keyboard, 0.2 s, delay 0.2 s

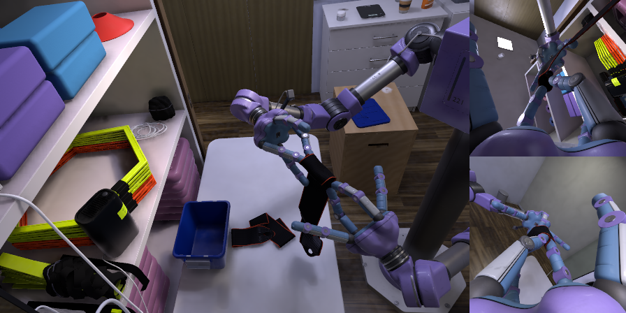R 95 595 581, 54 10 -84, -84 9 -53, 0, tips 0 -11 182, 116 0 177, 0 7 182, -115 0 177. L 159 645 502, -51 -34 79, -25 94 24, 14, tips 0 17 179, 146 0 157, 0 -16 179, -145 0 158. Camera 1140, -10 69 71, 99 15 0

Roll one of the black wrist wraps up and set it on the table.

-
